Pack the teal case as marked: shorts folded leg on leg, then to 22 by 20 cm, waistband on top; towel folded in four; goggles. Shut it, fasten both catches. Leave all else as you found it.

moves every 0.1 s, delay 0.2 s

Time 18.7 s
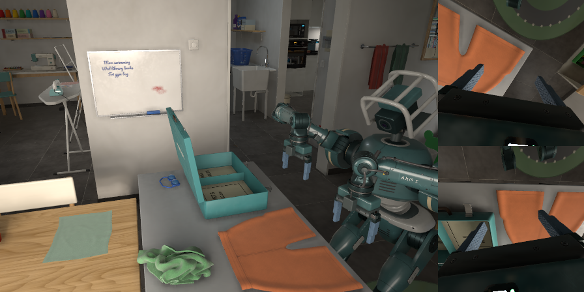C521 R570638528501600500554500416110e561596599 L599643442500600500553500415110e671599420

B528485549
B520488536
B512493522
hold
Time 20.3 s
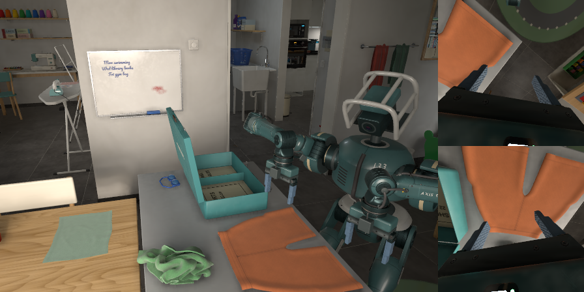C521 R550645495495600497562501422096e538597570 L601649429500600500561500421096e676602419

R477522462497509505500 L500520506500508500500
R476523459496509506492 L500521507500509500492
R476523459496509506500 L500520507500510500500
R475523460496509506494 L500521507500509500494
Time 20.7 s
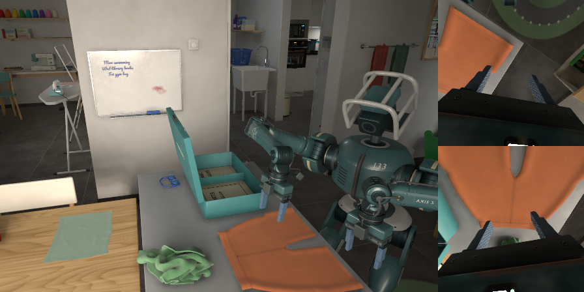C521 R541654481488599495552502415081e538599558 L602657432500600500552500414081e675605418

R476523461496509506500 L500520506500509500500
R478522462497509506494 L500519507500509500494e497505499
R480519465497508506500 L500517506500508500500
R481517468497507505495 L500516505500507500495
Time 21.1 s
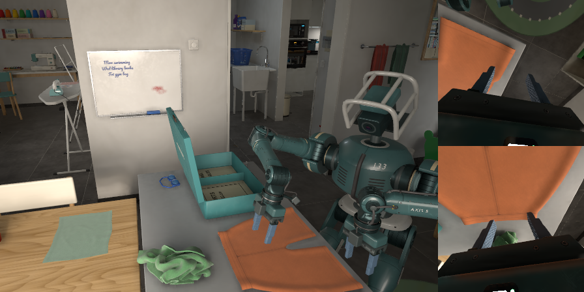C521 R531664464479597493540502408067e541605543 L602666435500600500539500408067e674609416

R483516471497506504500 L500515505500506500500
R485514474497506504496 L500513504500506500496
R486512477497505504500 L500511504500505500500
R488511480498505503500 L500510504500504500500
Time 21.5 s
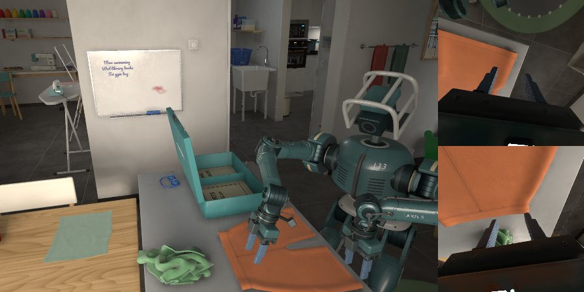C521 R523672450471596493530501405056e547612529 L602673437500600500529500404055e673611416

R493507488
L500502501500501500500
R499499500
L500500500
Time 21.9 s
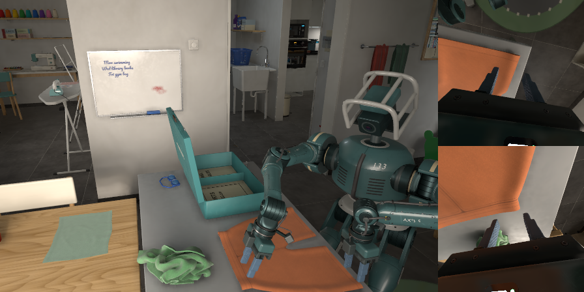C521 R519677443467594493523500403052e553618520 L602677439500600500524500403052e673613416

R500501499 L500501500
R501505498 L500506501
R501511496 L500513502
R501519495 L501521502
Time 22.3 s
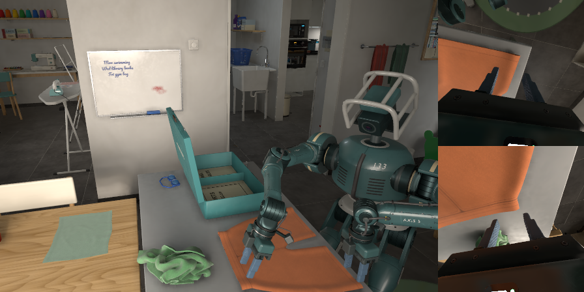C521 R518677442467594492523500403052e553618520 L601677439500600500523500403052e673613416

R501524495 L501525502
R501522498 L500523501e498507499
R500516499 L500517500
R500509500 L500509500
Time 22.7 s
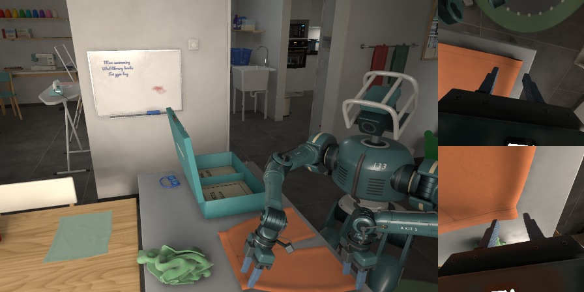C521 R519685440467594492523500403052e554622517 L602686440500600500523500403052e672617415

hold
hold
hold
R500502501 L500502500
R501504501 L500504500
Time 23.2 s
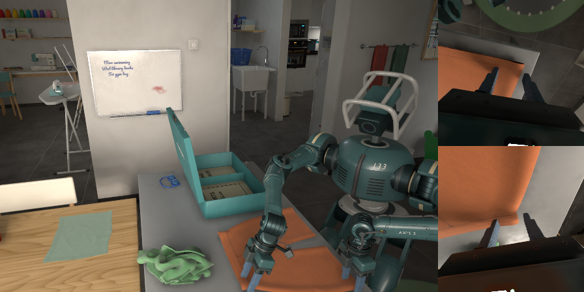C521 R519688441467594492523500403052e555625517 L602689440500600500523500403052e671618415

R502506501 L500505500
R502505501 L500505500
R501503501 L500505500
hold
